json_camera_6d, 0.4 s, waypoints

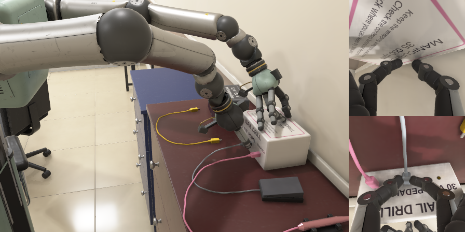R 211 75 994, 51 68 53, -21 -50 84, 8, tips 0 -14 145, 23 103 128, 0 11 143, -23 102 130. L 326 -3 987, 50 86 -2, 64 -36 68, 15, tips 0 17 145, 23 -102 130, 0 -15 146, -23 -102 129. Camera 1575, -2 -89 -46
{"right": {"position": [0.211, 0.075, 0.994], "rotation": [-0.833, 0.540, 0.115, -0.209, -0.500, 0.840], "gripper": 0.008, "thumb": [0.000, -0.014, 0.145], "index": [0.023, 0.103, 0.128], "middle": [0.000, 0.011, 0.143], "ring": [-0.023, 0.102, 0.130]}, "left": {"position": [0.326, -0.003, 0.987], "rotation": [-0.582, 0.352, 0.733, 0.640, -0.358, 0.680], "gripper": 0.015, "thumb": [0.000, 0.017, 0.145], "index": [0.023, -0.102, 0.130], "middle": [0.000, -0.015, 0.146], "ring": [-0.023, -0.102, 0.129]}}

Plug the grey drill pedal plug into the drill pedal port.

{"right": {"position": [0.222, 0.074, 0.995], "rotation": [-0.829, 0.545, 0.122, -0.207, -0.502, 0.840], "gripper": 0.000, "thumb": [0.000, 0.002, 0.139], "index": [0.023, 0.103, 0.129], "middle": [0.000, -0.009, 0.133], "ring": [-0.023, 0.105, 0.127]}, "left": {"position": [0.319, 0.012, 0.995], "rotation": [-0.606, 0.335, 0.722, 0.639, -0.335, 0.692], "gripper": 0.016, "thumb": [0.000, 0.018, 0.146], "index": [0.023, -0.104, 0.128], "middle": [0.000, -0.015, 0.146], "ring": [-0.023, -0.102, 0.129]}}
